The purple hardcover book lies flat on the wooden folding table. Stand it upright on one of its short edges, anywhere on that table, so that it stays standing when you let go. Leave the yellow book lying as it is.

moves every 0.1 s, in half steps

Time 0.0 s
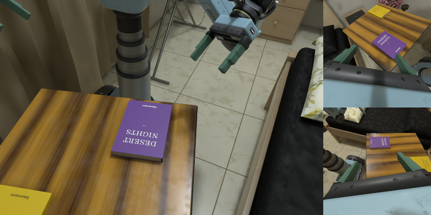C547 R411575387579557478491476403110e350584460 L529594372439558447457532584110e571619449

L500500500500500500493
L492504488503500501500
L478512471504500502485
L462520448506500501500
L451528432508500502488
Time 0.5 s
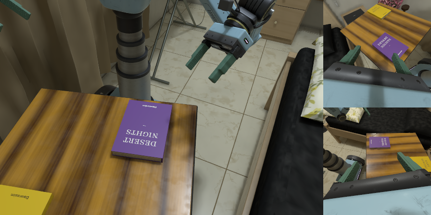C547 R411575387579557478491476403110e350584460 L523597364438560449457528586084e572618443

L445534426511500502500
L442538426512500504487
L444540425512500504500
L445544426512500504500
L444548429511500502500
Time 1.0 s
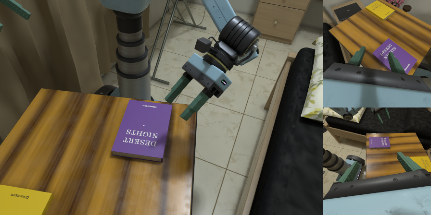C547 R411575387579557478491476403110e350584460 L508609343436563457456516589066e569616425

L444552432511500502500
L444556436512500504500
L444560439513500505500
L451560446511500505500
L458556456509500503500
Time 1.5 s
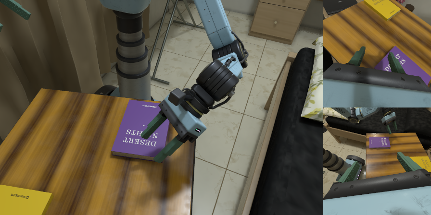C547 R411576387579557478491476403110e350584460 L494625327433565465457504590066e556617411

L467546469508500502500
L477534477506500501500
L487520487504500502500
L495508496
hold
hold
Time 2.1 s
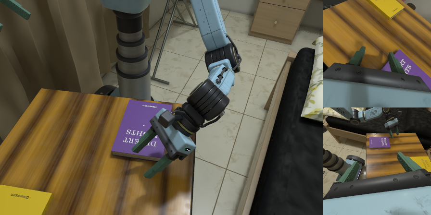C547 R411575387579557478491476403110e350584460 L489631323432566468457500590066e550617407

L488510496
L474522491
L474534491
L486542493
L494540499
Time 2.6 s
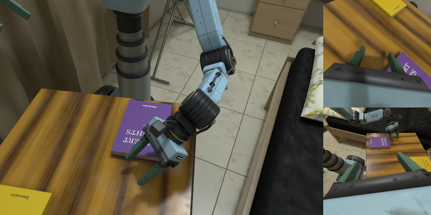C547 R411575387579557478491476403110e351584460 L485638321432566468457500590066e546619407

L498532504
L501522509
L503512515
L504504524
L506502534
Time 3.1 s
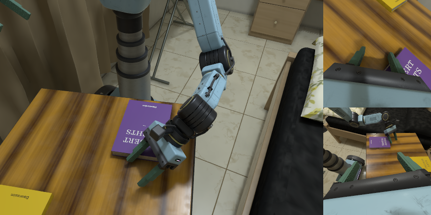C547 R411575387579557478491476403110e350584460 L485643324432566467457500590066e547621411

L508502550
L510502564
L512502571
L511502570
L510504561
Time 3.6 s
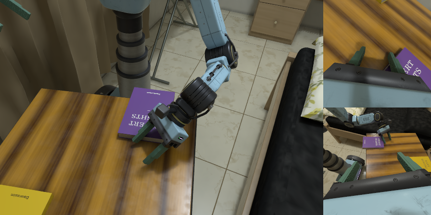C547 R411575387579557478491476403110e350584460 L488643341432566467456500590065e554625424

L508504550
L505504533
L502500518
L501488504
L502470499497502499500
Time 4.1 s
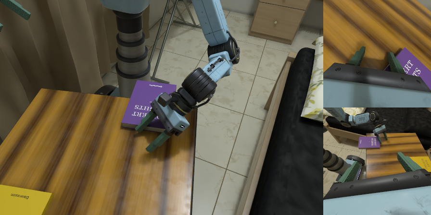C547 R411576387579557478491476403110e351584460 L489642348432566468456500590066e557625431

L515458511487504499500
L531458535477508499500
L541456549470512499500
L545458552468512500500
L543464553468512500500
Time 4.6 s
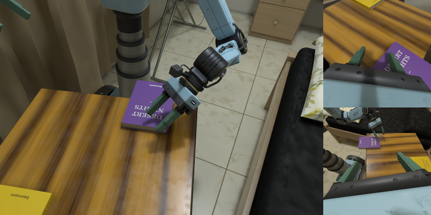C547 R411575387579557478491476403110e350584460 L497630358430559459464520591066e566622443

L542468554466514499500
L542474554466514499500
L541482552467512498500
L538488552467512498500
L535492551466514499500
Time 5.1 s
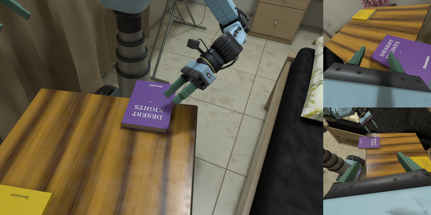C547 R411575387579557478491476403110e351584460 L508624372426546451475549584066e572616468

L534496550466514499500
L530500547466512499500
L527506547466512499500
L524510546467514498500
L523514545466514496500
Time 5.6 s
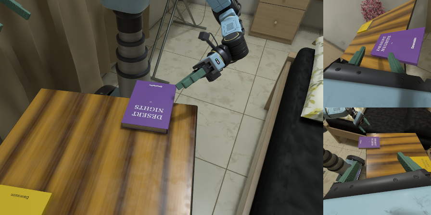C547 R411575387579557478491476403110e351584460 L517624386420531448485573567066e566611488

L519518543464514498500
L515522540466514499500
L512524538466514499500
L508528536466512496500
L504532534466512496500
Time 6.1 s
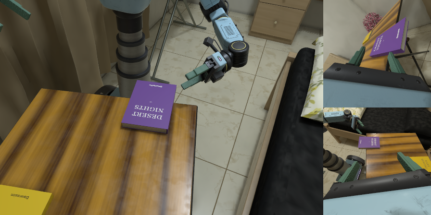C547 R411575387579557478491476403110e350584460 L521630397415517450494591541066e554613497

L500534532466514499500
L496536529466514499500
L492540527466512496500
L489540522466512496500
L487536516472512498500
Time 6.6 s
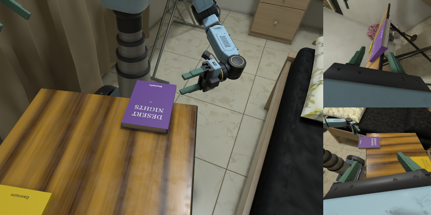C547 R411575387579557478491476403110e350584460 L520639404410504456498599513066e547618496

L489528512479510497500
L493516507
L497504502497502499500
hold
hold
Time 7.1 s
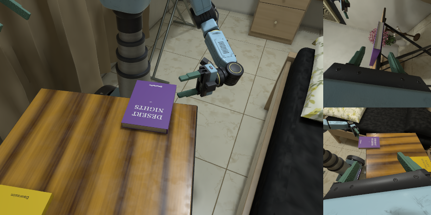C547 R411575387579557478491476403110e350584460 L518644406408500461500600500066e546620493

L480500492500500500495
L455502484500500500489
L439502478500502500500
L435500476500502500497
L444498478
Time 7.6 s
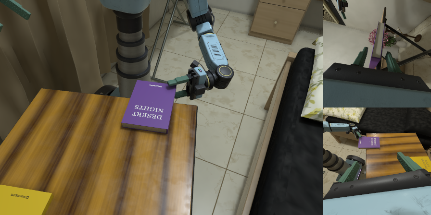C547 R411575387579557478491476403110e350584460 L508645403407500462500600500052e541622491

L454498483
L470500489
L483500492
L492500496
L497500499
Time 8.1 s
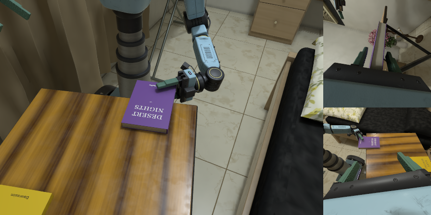C547 R411575387579557478491476403110e350584460 L499644399407500462500600500052e538624490

hold
L500500500500500500460
L500500500500500500460
L500500500500500500460
L500500500500500500467
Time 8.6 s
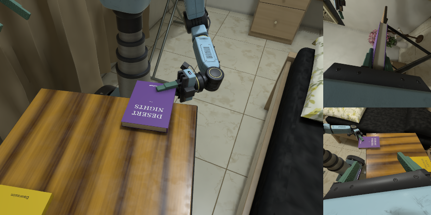C547 R411575387579557478491476403110e350584460 L499644399407500462500600499022e538624490

hold
hold
hold
hold
L500482490509498499500e500500500
L499458477518496498500
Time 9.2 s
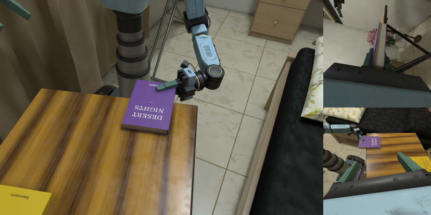C547 R411576387579557478491476403110e350585460 L499642397408504461502600505022e538624490

L496440462523492499500
L493432451528488498500
L494434448530486499500
L494440448532486500500
L493446447534488501500
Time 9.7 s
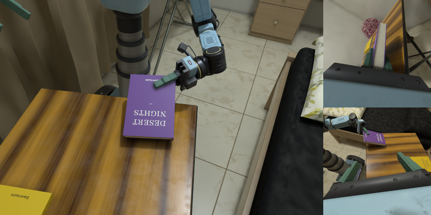C547 R411575387579557478491476403110e350584460 L497626384413519455502594535022e546625484

L493450447534488501500e526516436
L494452448533488502500e519518429
L494456448531486503500
L494458448534486504500
L492460450534486504500
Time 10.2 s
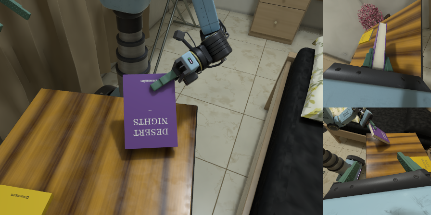C547 R411576387579557478491476403110e350584460 L495614370419535454496576564022e553629463

L492462450532486505500
L492466450533488506500
L492468450533488506500
L492470450532486507500
L493476451530486509500
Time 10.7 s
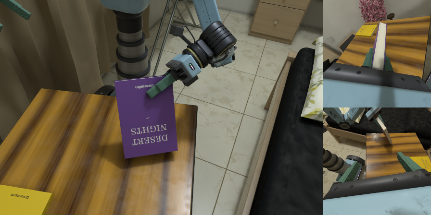C547 R411575387579557478491476403110e350584460 L493606356422545457483551584022e555628437

L491478451531486510500
L491484451531486510500
L491490451533486509500
L492494452531486510500
L492496452530488511500
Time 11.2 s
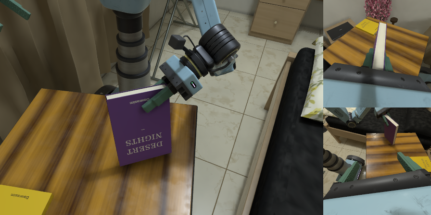C547 R411575387579557478491476403110e350584460 L490604343422551463468520593022e551623419

L493500458527490511500
L494500463524490510500
L495500475517492508500
L496498483512494507500
L499498491
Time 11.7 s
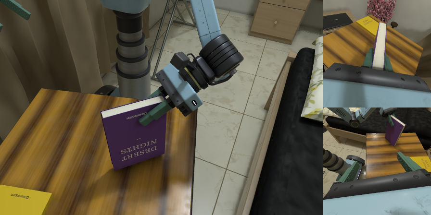C547 R411576387579557478491476403110e350584460 L489604335421551466461501592022e547621411

hold
L500498500500500500500
hold
hold
L500502500
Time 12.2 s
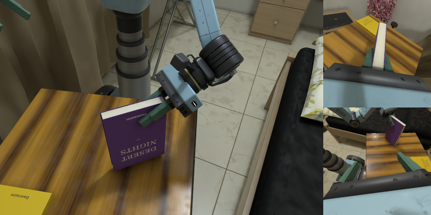C547 R411575387579557478491476403110e350584460 L489604335421552466461500592022e546621410

L500508500
L501510502
L501510502
L500510500
L500510500
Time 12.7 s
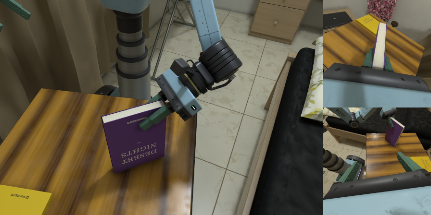C547 R411575387579557478491476403110e350584460 L489607334421552466461501592022e546622412

L500510500
L500498500
hold
hold
hold
hold
